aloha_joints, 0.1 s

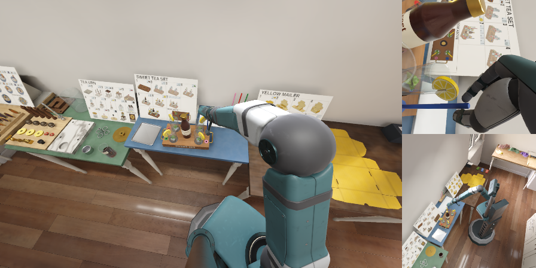R joints -61 33 104 -5 -39, 379 547 184, 46 6 -88, -1 100 6, 7, tips 15 31 124, 16 62 125, 6 44 66. Torso joints 674. Base. Head 44 57. Camera -10 222 792, 38 38 -84, 70 -71 0
[-1.058, 0.573, 1.818, -0.083, -0.674, 0.08, 0.015, 0.031, 0.124, 0.016, 0.062, 0.125, 0.006, 0.044, 0.066, 0.674, 0.000, 0.000, 0.000, 0.775, 1.003]

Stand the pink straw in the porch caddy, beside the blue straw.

[-1.059, 0.561, 1.821, -0.075, -0.673, 0.06, 0.015, 0.032, 0.125, 0.016, 0.062, 0.125, 0.006, 0.042, 0.071, 0.674, 0.000, 0.000, 0.000, 0.775, 1.003]
